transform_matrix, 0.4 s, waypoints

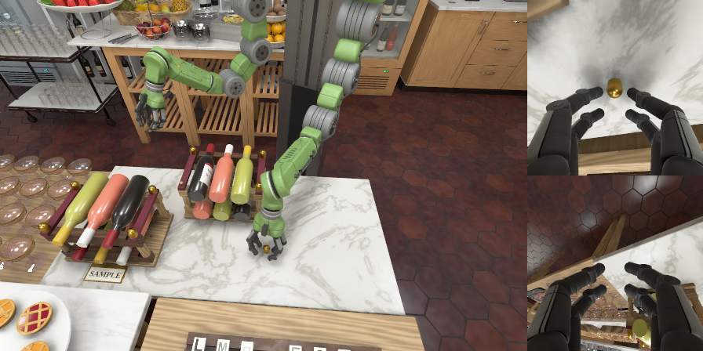R 495 -425 179, 35 -19 -92, 6 98 -18, 27, tips 18 -21 147, 18 21 147, -18 21 147, -18 -21 146. L 668 199 31, 29 4 -96, -13 99 0, 33, tips 18 24 147, 18 -25 146, -18 -24 147, -18 24 146. Base. Camera 1026 397 809, -60 -34 -73, -50 87 0
right matrix: -0.933 0.059 0.354 0.495 -0.010 0.982 -0.191 -0.425 -0.359 -0.182 -0.916 0.179; gripper: 0.027; thumb: 0.018 -0.021 0.147; index: 0.018 0.021 0.147; middle: -0.018 0.021 0.147; ring: -0.018 -0.021 0.146
left matrix: -0.949 -0.133 0.287 0.668 -0.127 0.991 0.037 0.199 -0.289 -0.001 -0.957 0.031; gripper: 0.033; thumb: 0.018 0.024 0.147; index: 0.018 -0.025 0.146; middle: -0.018 -0.024 0.147; ring: -0.018 0.024 0.146
base: 0.000 0.000 0.000

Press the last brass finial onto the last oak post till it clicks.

right matrix: -0.934 0.059 0.354 0.495 -0.010 0.982 -0.190 -0.425 -0.358 -0.181 -0.916 0.179; middle: -0.018 0.022 0.147; ring: -0.018 -0.021 0.147
left matrix: -0.948 -0.132 0.290 0.667 -0.127 0.991 0.037 0.198 -0.292 -0.002 -0.956 0.021; gripper: 0.020; thumb: 0.018 0.023 0.147; index: 0.018 -0.023 0.147; middle: -0.018 -0.022 0.147; ring: -0.018 0.022 0.146
